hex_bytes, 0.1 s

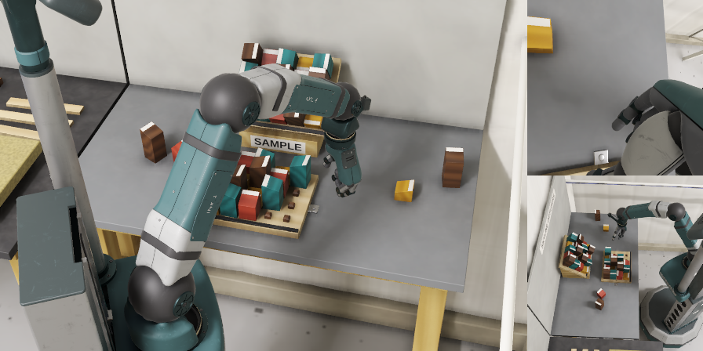R 105 1173 1306, -32 80 50, 39 59 -70, 36, tips 15 12 125, 15 82 125, 6 43 74. Base. Camera 1270, -3 66 75, 100 4 0

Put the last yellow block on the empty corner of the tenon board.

8B48717F080B7FE622A10800800800800800800800800800800800800
